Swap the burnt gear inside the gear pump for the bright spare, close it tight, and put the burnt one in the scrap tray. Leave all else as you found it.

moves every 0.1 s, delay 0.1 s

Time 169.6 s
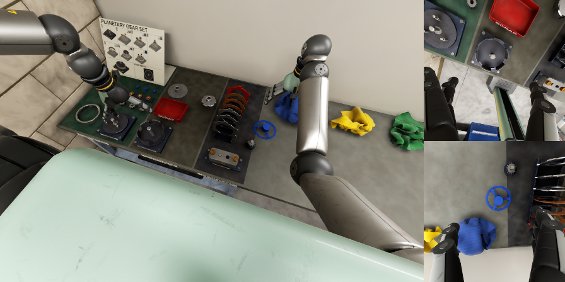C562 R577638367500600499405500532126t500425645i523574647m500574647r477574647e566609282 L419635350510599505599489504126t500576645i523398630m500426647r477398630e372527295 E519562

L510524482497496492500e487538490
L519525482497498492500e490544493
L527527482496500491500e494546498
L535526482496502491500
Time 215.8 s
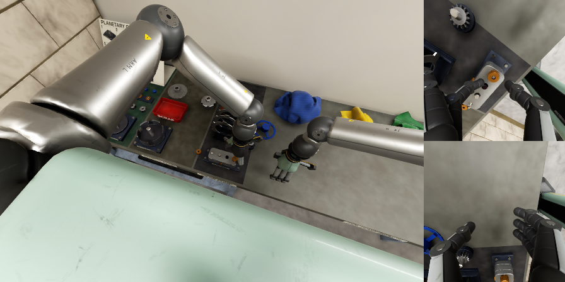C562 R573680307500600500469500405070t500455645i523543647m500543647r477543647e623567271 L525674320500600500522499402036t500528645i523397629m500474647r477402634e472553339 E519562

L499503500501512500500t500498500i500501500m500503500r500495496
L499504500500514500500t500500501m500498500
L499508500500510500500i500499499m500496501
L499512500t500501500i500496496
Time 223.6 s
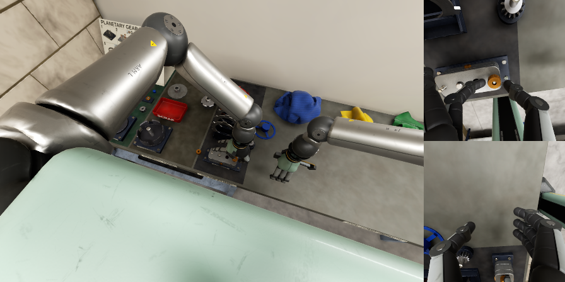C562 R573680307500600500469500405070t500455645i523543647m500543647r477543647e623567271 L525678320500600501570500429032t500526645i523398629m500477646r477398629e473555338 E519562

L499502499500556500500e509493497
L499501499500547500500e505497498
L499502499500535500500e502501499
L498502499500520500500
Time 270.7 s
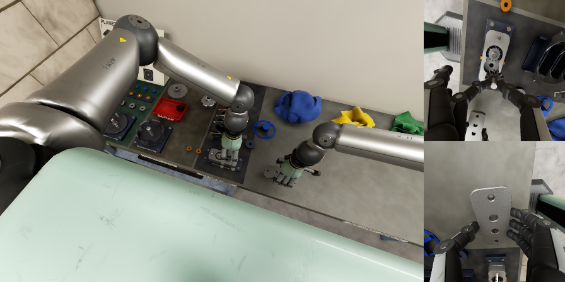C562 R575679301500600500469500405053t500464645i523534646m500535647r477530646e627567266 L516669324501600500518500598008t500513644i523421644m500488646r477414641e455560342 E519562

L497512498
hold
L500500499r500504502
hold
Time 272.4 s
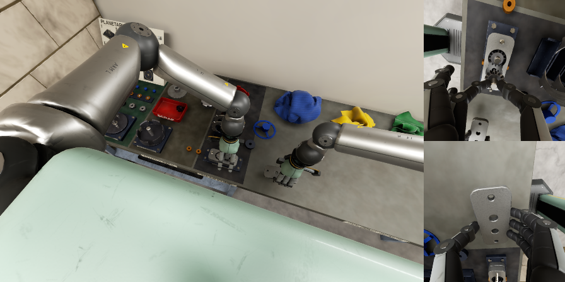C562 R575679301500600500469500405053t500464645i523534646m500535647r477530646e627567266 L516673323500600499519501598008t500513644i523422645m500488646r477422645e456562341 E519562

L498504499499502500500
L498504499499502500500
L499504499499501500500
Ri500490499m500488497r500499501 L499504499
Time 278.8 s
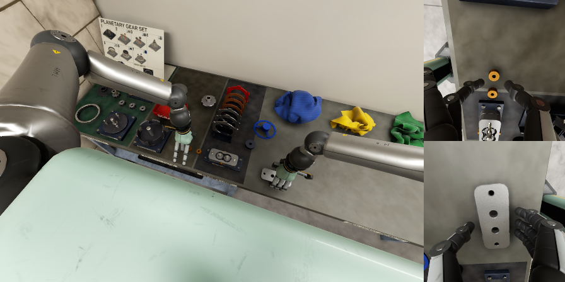C562 R574691301500600500468500405073t500454645i523545647m500545646r477545647e624575267 L469684339499600499532501595036t500527645i523398629m500474646r477397629e413563336 E519562

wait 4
R500500498
hold
hold
hold
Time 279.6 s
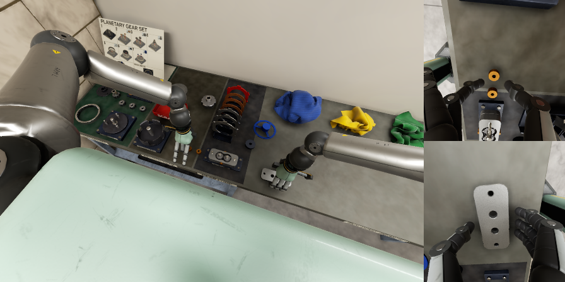C562 R574691301500600500468500405073t500454645i523545647m500545646r477545647e624575267 L469684339499600499532501595036t500527645i523398629m500474646r477397629e413563336 E519562

R500500499
R501501498500499500500
R501503498e498499503
R500503499501499500500
R499502500
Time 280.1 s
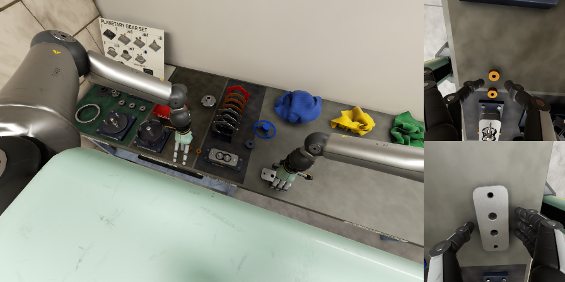C562 R575692301500600500469500405073t500454645i523545647m500545646r477545647e624575267 L469684339499600499532501595036t500527645i523398629m500474646r477397629e413563336 E519562

R500503498
R500503498
R500499499
R500499499
hold
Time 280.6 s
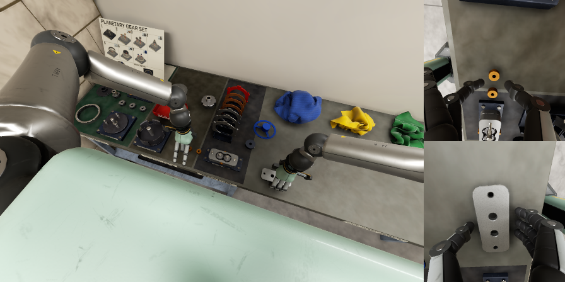C562 R575693301500600500470500405073t500454645i523545647m500545646r477545646e624575267 L469684339500600499532501595036t500527645i523398629m500474646r477397629e413563336 E519562

hold
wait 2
Rt500502500i500498500m500497500r500497500
Rt500505500i500495500m500495500r500495500
Rm500495500r500495500
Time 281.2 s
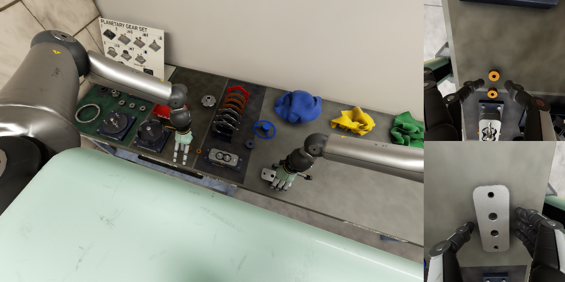C562 R575693301500600500470500405070t500455645i523543647m500543646r477543647e624575267 L469684339499600499532501595036t500527645i523398629m500474646r477397629e413563336 E519562

Rt500505500i500495500m500495500r500495500
Rt500505500i500495500m500495500r500495500
Rt500505500i500495500m500495500r500495500
Rt500505500i500495500m500495500r500495500
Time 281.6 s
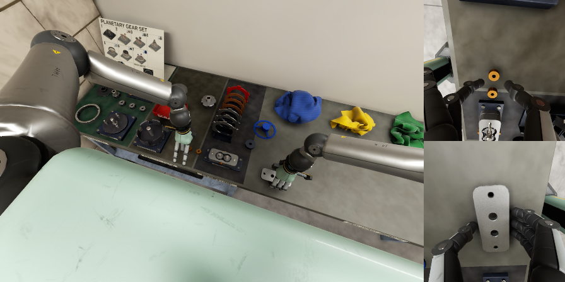C562 R575693301500600500470500405060t500460645i523539647m500538646r477538647e624575267 L469684339499600499532501595036t500527645i523398629m500474646r477397629e413563336 E519562

Rt500505500i500495500m500495500r500495500
Rt500499500i500495500m500495500r500495500
Rt500499500i500499500m500501500r500501500
Rt500506499i500498500m500499500r500498500
Rt500514497i500496499m500496499r500496499
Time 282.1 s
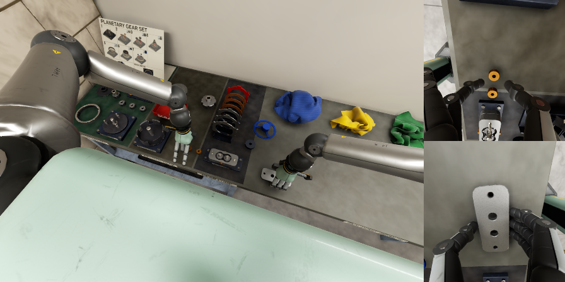C562 R575692301500600500470500405055t500462645i523535647m500535646r477535647e624575267 L469684339499600499532501595036t500527645i523398629m500474646r477397629e413563336 E519562

Rt500520496i500493499m500492499r500491499
Ri500492499m500491499
R500498499i500491499m500490499r500490499
R500495499
R499490499500500500500r500490498
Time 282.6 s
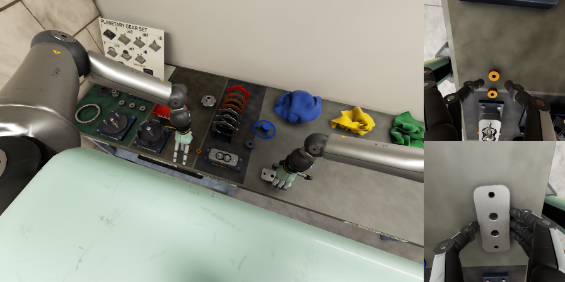C562 R575692301500600500470500405053t500464645i523535647m500534647r477535647e624575267 L469684339499600499532501595036t500527645i523398629m500474646r477397629e413563336 E519562

R496484500
R491478502
R479472506
R468470511
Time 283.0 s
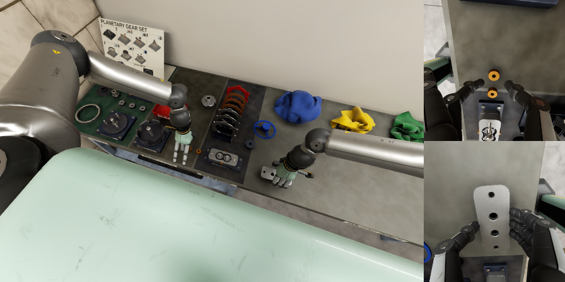C562 R570683302500600500470500405053t500464645i523534647m500534647r477534647e623571269 L469684339499600499532501595036t500527645i523398629m500474646r477397629e412563336 E519562

R460473513
R456477516
R454485516e465497534
R453491516
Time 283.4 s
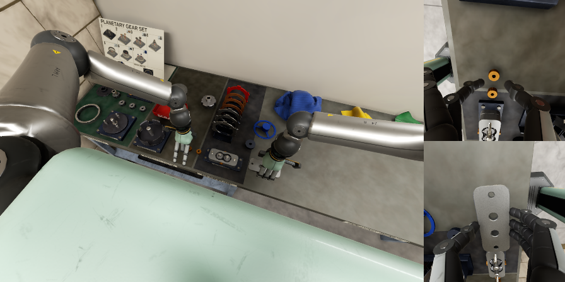C562 R553674309500600500470500405053t500464645i523534647m500534647r477534647e612569282 L469684339499600499532501595036t500527645i523398629m500474646r477397629e413563336 E519562

R451496516
R452500516
R453502516
R453502516
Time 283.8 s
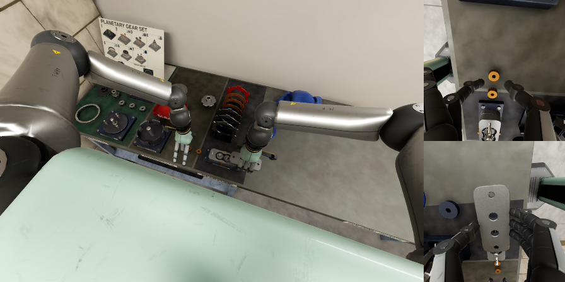C562 R532674316500600500470500405053t500464645i523534647m500534647r477534647e594572293 L469684338500600499532501595036t500527645i523398629m500474646r477397629e413563336 E519562

R455501515
R461500514
R471500510
R482500505
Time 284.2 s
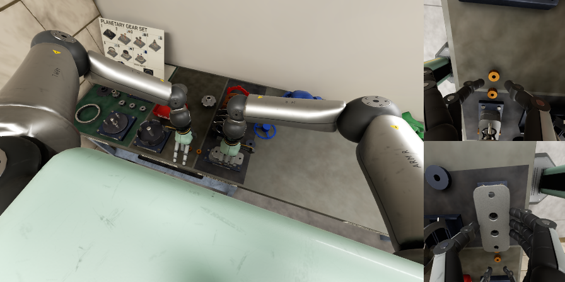C562 R515675322501600500470500405052t500464645i523534647m500534647r477534647e578574299 L469684338500600499532501595036t500527645i523398629m500474646r477397629e413563335 E519562

R493499501
R499498499
hold
R501499499
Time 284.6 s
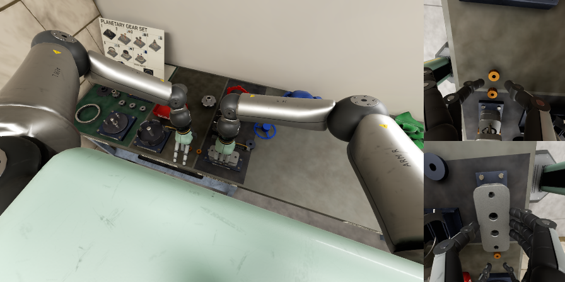C562 R513675323500600500470500405052t500464645i523534647m500534647r477534647e575574299 L469684338500600499532501595036t500527645i523398629m500474646r477397629e413563336 E519562

hold
hold
hold
hold
hold
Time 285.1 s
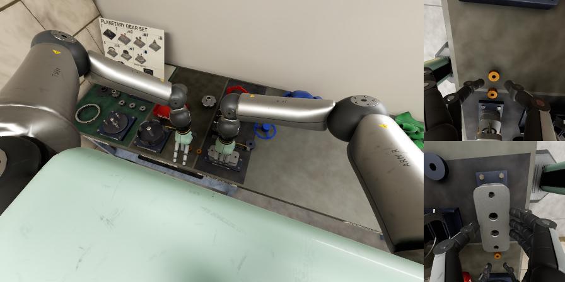C562 R513675323500600500470500405052t500464645i523534647m500534647r477534647e576574299 L469684338500600499532501595036t500527645i523398629m500474646r477397629e413563336 E519562

hold
R501498499
R502498499
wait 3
R500499498
R500501498500501500500
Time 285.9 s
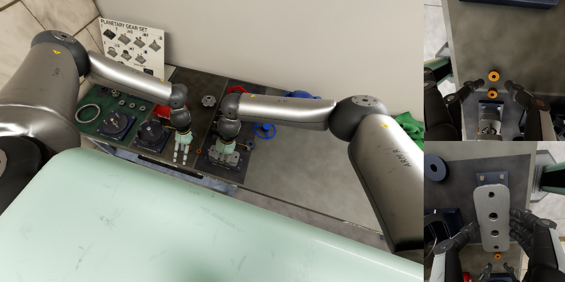C562 R513675323500600500470500405052t500464645i523534647m500534647r477534647e576574299 L469684338500600499532501595036t500527645i523398629m500474646r477397629e413563336 E519562

R501503498
R501504498
R501504499
R501504499
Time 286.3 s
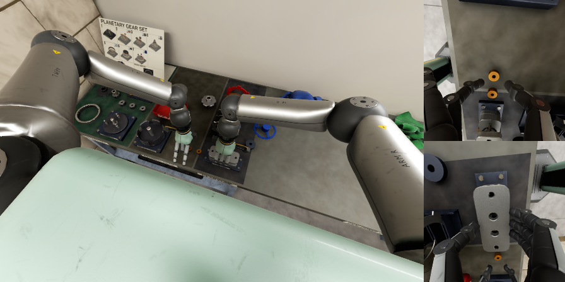C562 R513677323500600500469500405052t500464645i523534647m500534647r477534647e576575299 L469684338500600499532501595036t500527645i523398629m500474646r477397629e413563336 E519562

R501504498
R500504498
R500504498
R501504498
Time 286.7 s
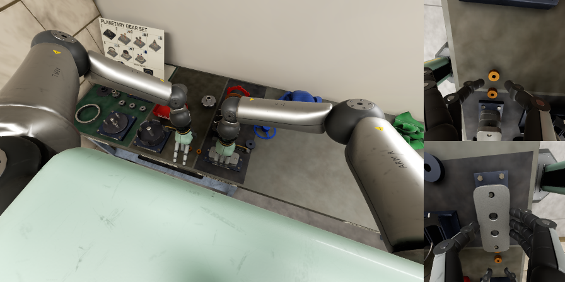C562 R513679323500600500469500405052t500464645i523534647m500534647r477534647e575577298 L469684338500600499532501595036t500527645i523398629m500474646r477397629e413563336 E519562

R501504499
R501504499
R500504499
R500504498
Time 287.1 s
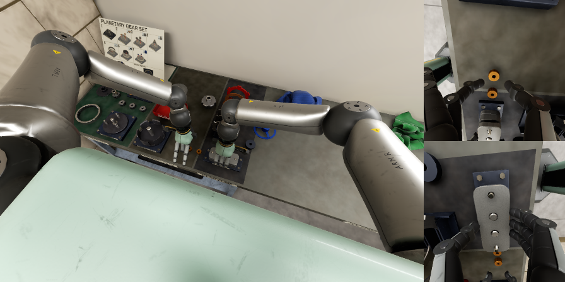C562 R513682323500600500469500405052t500464645i523534647m500534647r477534647e574578298 L469684338500600499532501595036t500527645i523398629m500474646r477397629e413563336 E519562

R501503499
hold
R501498499
hold
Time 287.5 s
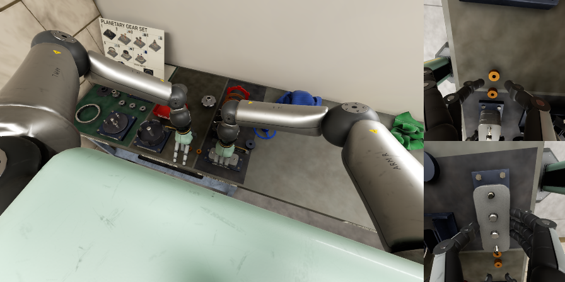C562 R513683323500600500469500405053t500464645i523534647m500534647r477534646e574579298 L469684339500600500532501595036t500527645i523398629m500474646r477397629e413563336 E519562

R501499499
hold
hold
hold
R501500498t500512498i500493499m500492499r500493499 L501506498
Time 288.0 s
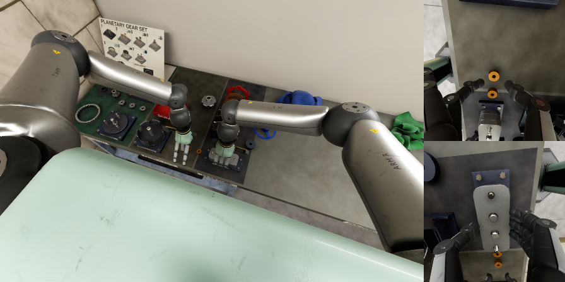C562 R513682323500600500469500405053t500464645i523534647m500534647r477534647e574578298 L469684338500600499532501595036t500527645i523398629m500474646r477397629e413563336 E519562

R501499498500501500500t500504500i500498500m500497500r500497500 L501513498
Rt500499500i500501500m500501500r500501500 L501516498501500499500
R501498499 L501515498
R500493499i500501500m500501500r500501500 L500511498
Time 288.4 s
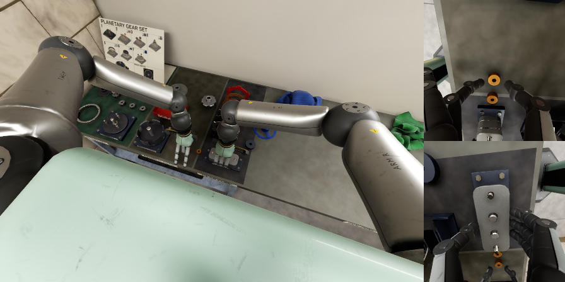C562 R513682323500600500468500405055t500462645i523535647m500535647r477535647e574579298 L469690338500600500532500595036t500527645i523398629m500474646r477397629e414566336 E519562

R501486498500499500500t500499500i500501500m500501500r500501500 L501507498
R505482497t500497500i500503500m500503500r500503500 L501503499
R511482495t500494500i500507500m500507500r500507500e512483502
R522487491t500492500i500509500m500509500r500509500e521480500
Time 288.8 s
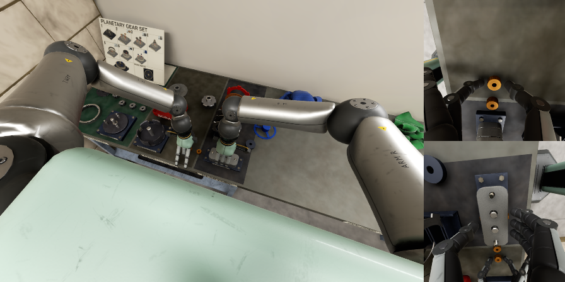C562 R515677322500600500469500405058t500461645i523537647m500537647r477537647e576576298 L470693338500600500532500595036t500527645i523398629m500474646r477397629e415569335 E519562

R533494487e531486494
R542499483e539493488
R546500482
R547501482
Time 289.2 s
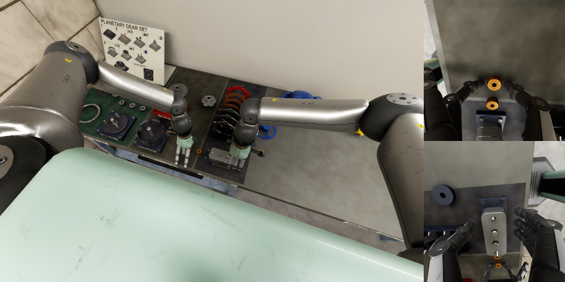C562 R529674317500600500469500405072t500454645i523545647m500545647r477545647e589570296 L470693338501600500532500595036t500527645i523398629m500474646r477397629e415569335 E519562

R547502482499501501500
R545504482
R546504482500500500500
R546504482 L500499499
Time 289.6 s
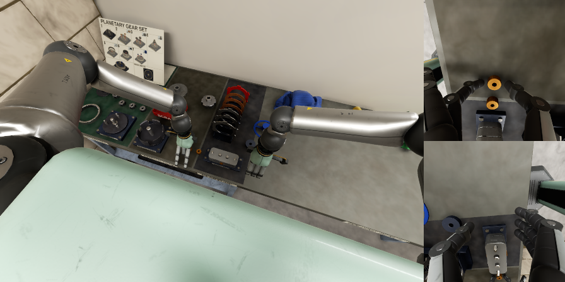C562 R549676310499600499468499405073t500454645i523545647m500545647r477545647e607568286 L469692338501600500532500595036t500527645i523398629m500474646r477397629e415569335 E519562

R547504482
R544504484
R540504485
R529503488
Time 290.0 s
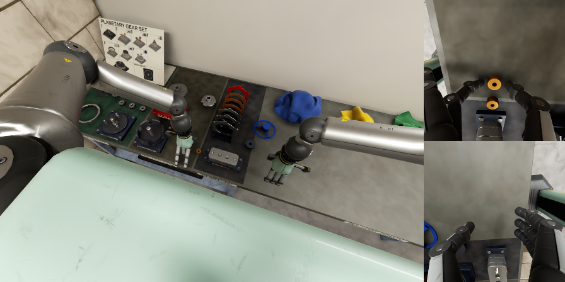C562 R568678303500600500468499405073t500454645i523545647m500545647r477545647e621567273 L469692338500600500532500595036t500527645i523398629m500474646r477397629e414569335 E519562

R519501492
R509500496
hold
hold
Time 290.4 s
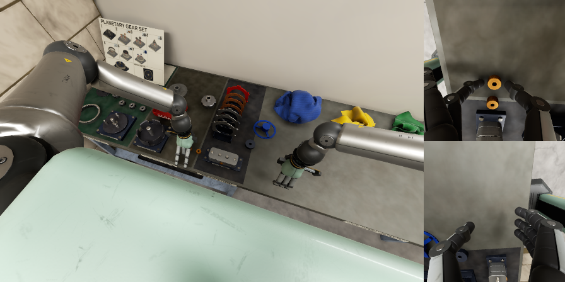C562 R575679301499600500468499405073t500454645i523545647m500545647r477545647e627566266 L469692338500600500532500595036t500527645i523398629m500474646r477397629e414569336 E519562

hold
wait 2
R499499499
hold
R499499500 L500499499
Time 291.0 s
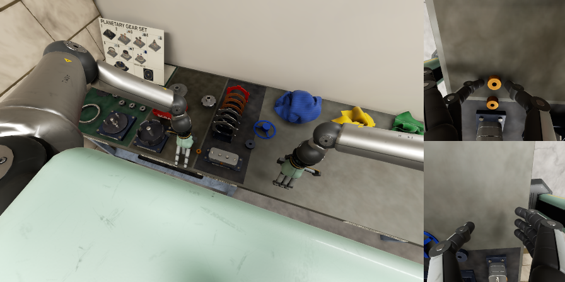C562 R575679301500600499468499405073t500454645i523545647m500545647r477545647e627566266 L469692338500600500532500595036t500527645i523398629m500474646r477397629e414569336 E519562

hold
hold
Lt500497500m500502500
Lt500494500m500506500
Lt500491500m500509500
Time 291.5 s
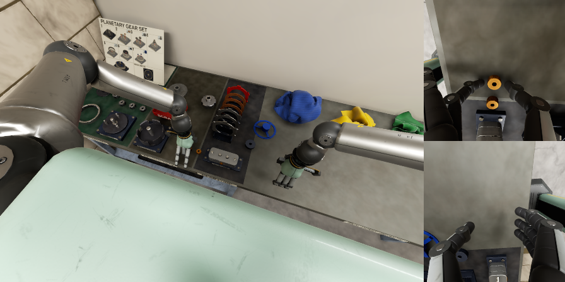C562 R575678301500600499468499405073t500454645i523545647m500545647r477545647e627566266 L469692338500600500532500595034t500526645i523398629m500475646r477397629e414569336 E519562

Lt500496500m500504500
Lt500496500m500504500
Lt500499499
Lt500494498i500503502m500509497r500502502
Lt500490496i500506505m500516494r500506505
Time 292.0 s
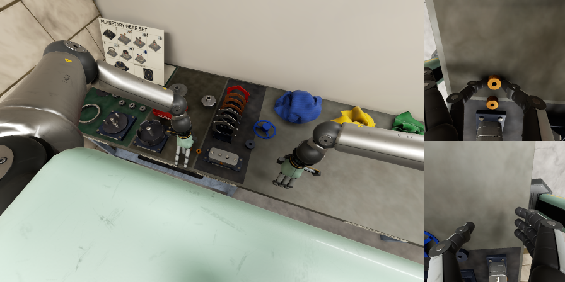C562 R575678301500600499468499405073t500454645i523545647m500545647r477545647e627566266 L469692338500600500532500595023t500521645i523398629m500480646r477397629e414569336 E519562

L500495499t500489496i500506505m500516493r500508506
L501487498t500489496i500506505m500516494r500507506
L502480498500490500500i500506505r500506505
L505474497500473500500i500507505r500507505e497492500
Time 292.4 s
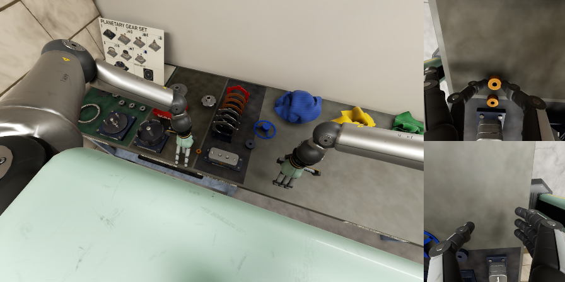C562 R575678301500600499468499405073t500454645i523545647m500545647r477545647e627566266 L470689338500600500530500595020t500520644i523405635m500482645r477405636e413567335 E519562

L507473496499459500500i500507505e497493500
L508475496499453500500e499496500
L509477496499450500500i500504503r500499499e502497501
L510479496500449500500
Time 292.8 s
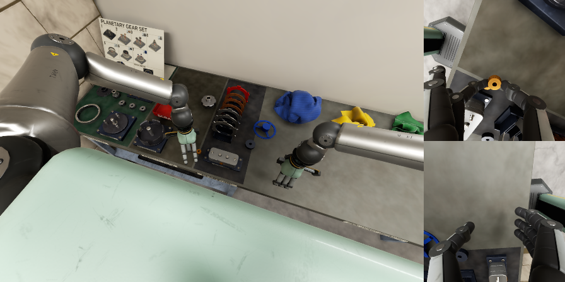C562 R575679301500600499468499405073t500454645i523545647m500545647r477545647e627566266 L473679337500600500471500596020t500520644i523412640m500482645r477415643e412564335 E519562

L511481496500449500500i500501500
L512484495499450500500i500499499
L515486494499450500500e511502504
L516488493500450500500e513501505
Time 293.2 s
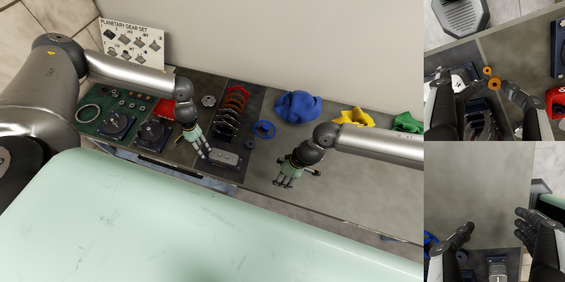C562 R575679301500600499468499405073t500454645i523545647m500545647r477545647e627566266 L477672336500600500418500558020t500520644i523415643m500482645r477416643e412565336 E519562

L517490493500450500500e513505504
L519493493500450499500e516507504
L520496492499450499500e519508504
L521498492499449500500e524500507
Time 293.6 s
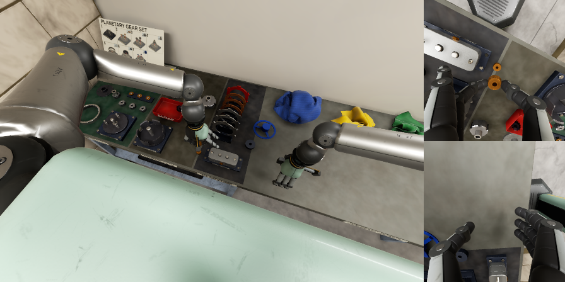C562 R575679301500600499468499405073t500454645i523545647m500545647r477545647e627566266 L485668333500600500401500488020t500520644i523416643m500482645r477416643e418567337 E519562

L522500491500450500500e526500507
L523501492500453500500e525507504
L521502492500461499500e520509502
L516501494500473499500
